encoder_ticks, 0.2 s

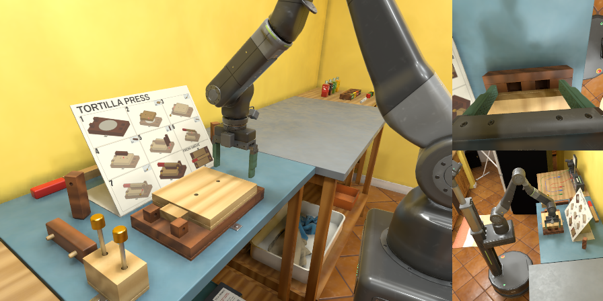R joints 7 44 91 1 46 90, 530 -125 76, 0 1 -100, -99 13 0, 110. Torso joints 503. Base. Camera 202 556 429, 43 -83 -37, -88 -47 2
2131,2545,3082,2054,2566,3070,110,503,0,0,2048

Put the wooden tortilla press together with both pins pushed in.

2126,2574,3089,2049,2529,3078,110,503,0,0,2048
